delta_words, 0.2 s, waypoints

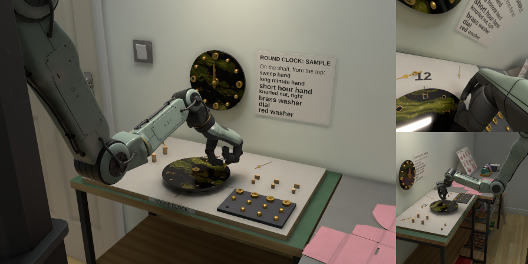R 71 606 1204, 0 100 0, 96 0 27, 0, tips 23 42 129, 24 68 131, 8 53 78, -14 50 70. Base. Camera 1517, -1 38 93, 100 2 0

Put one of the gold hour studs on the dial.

R down 6 open 1t501504498i501497498m500500500r500500500 B500500500
